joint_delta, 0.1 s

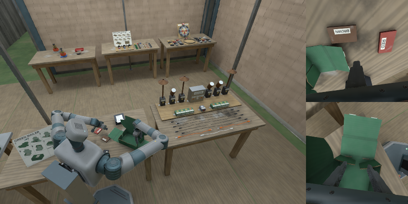R joints 76 27 -94 100 76 -82 -17, 579 -94 88, 0 0 -100, -100 -1 0, 69. L joints 67 62 -95 126 38 -67 76, 551 321 77, 46 0 -89, 0 100 0, 0. Torso joints 783. Base. Camera -248 -691 1474, 68 35 -65, 45 -89 -1

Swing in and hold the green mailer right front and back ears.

R493500495501491506503501 L472504495488459521509501 B500500500
